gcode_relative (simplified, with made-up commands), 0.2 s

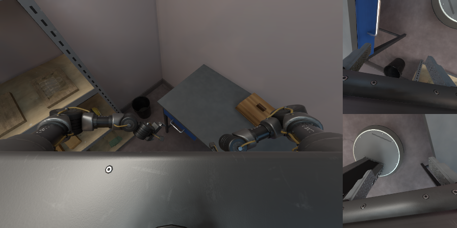R 184 -210 897, 14 10 -99, 58 -82 0, 110. L 375 89 843, 27 -26 -93, -66 65 -38, 110. Base. Head 0 63. Camera 113 0 1619, 45 0 -89, 0 -100 0

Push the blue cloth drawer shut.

M2
